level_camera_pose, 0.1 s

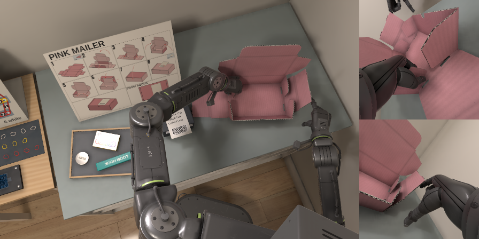R 466 999 341, 2 82 57, 18 -56 81, 59, tips 13 -10 103, 14 86 105, 5 37 62, -8 34 56, -18 33 50. L 206 1071 450, 3 97 23, -100 2 3, 0, tips 18 -38 103, 18 -47 106, 4 -43 104, -10 -39 101, -22 -39 91. Base. Camera 1888, 0 95 30, 100 0 0
R617750335502582557518444581059t500500500i500500500m500500500r500500500l500500500 L551768363503597523400502503000t500500500i500500500m500500500r500500500l500500500 B500500500

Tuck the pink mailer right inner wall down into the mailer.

R608749334502575566526436572059t501500500 L550772363501597522400500503000t501469480i498524488m500508496r500502499l499499501
